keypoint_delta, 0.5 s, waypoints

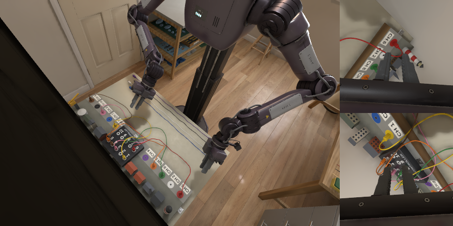R -113 687 477, -46 73 -51, 82 56 6, 19. L 214 685 174, -32 77 -55, 0 -58 -81, 19. Base. Camera 1661, 8 84 54, 99 -10 0

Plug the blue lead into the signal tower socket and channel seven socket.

R488499603480514554465517588 L505507576560500484591500476 B500500500
